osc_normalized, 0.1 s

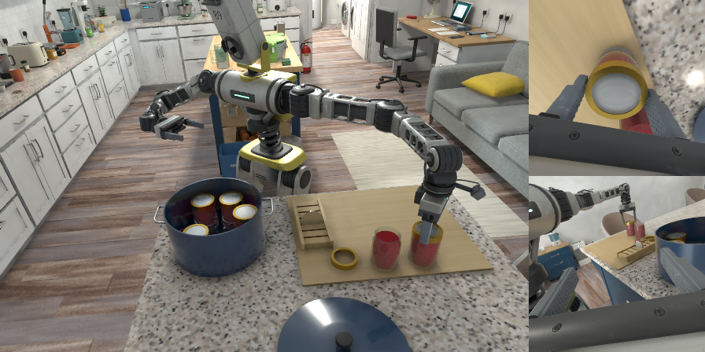R 298 -92 1130, -16 99 0, 99 16 1, 104. L 235 728 1025, 1 0 -100, 100 7 1, 72. Base. Camera 1036 888 1664, -64 -56 -53, -63 78 -7

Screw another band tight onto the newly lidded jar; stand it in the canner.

[0.000, 0.000, 0.000, 0.000, 0.000, 0.000, -0.89, 0.000, 0.000, 0.000, 0.000, 0.000, 0.000, -0.12, 0.000, 0.000, 0.000]
